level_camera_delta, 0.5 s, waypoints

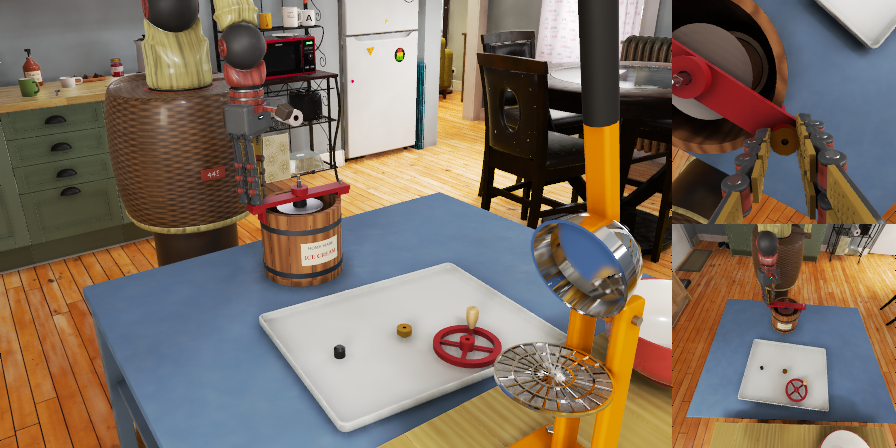R -172 387 1107, 0 100 -1, -38 -1 -92, 24. Base. Camera 1435, -1 38 92, 100 3 0

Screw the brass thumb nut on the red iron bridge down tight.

R500499500500545500515 B500500500
